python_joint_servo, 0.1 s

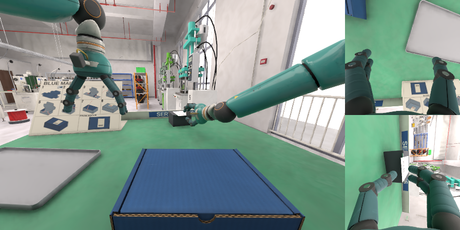R joints 88 50 -100 71 -31 -26 140, 767 -184 91, 92 29 -25, 26 3 97, 24, tips 0 -21 145, 12 20 146, -12 20 146. L joints 100 47 -69 77 90 -98 -39, 560 151 174, 0 7 -100, 0 100 7, 126, tips 0 75 146, 12 -74 146, -12 -74 147. Torso joints 460. Base. Head -9 14. Camera 199 -15 237, 96 -15 -24, -16 -99 0
right.servo_j([1.535, 0.870, -1.748, 1.234, -0.542, -0.456, 2.440])
right.gripper.move(0.024)
right.move_thumb(0.000, -0.021, 0.145)
right.move_index(0.012, 0.020, 0.146)
right.move_middle(-0.012, 0.020, 0.146)
left.servo_j([1.741, 0.819, -1.197, 1.340, 1.577, -1.717, -0.682])
left.gripper.move(0.126)
left.move_thumb(0.000, 0.075, 0.146)
left.move_index(0.012, -0.074, 0.146)
left.move_middle(-0.012, -0.074, 0.147)
torso.move(0.460)
base.move(0.000, 0.000, 0.000)
head.move(-0.158, 0.245)

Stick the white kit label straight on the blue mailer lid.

right.servo_j([1.516, 0.836, -1.719, 1.160, -0.577, -0.417, 2.460])
left.servo_j([1.741, 0.819, -1.197, 1.340, 1.576, -1.717, -0.682])
left.move_thumb(0.000, 0.074, 0.145)
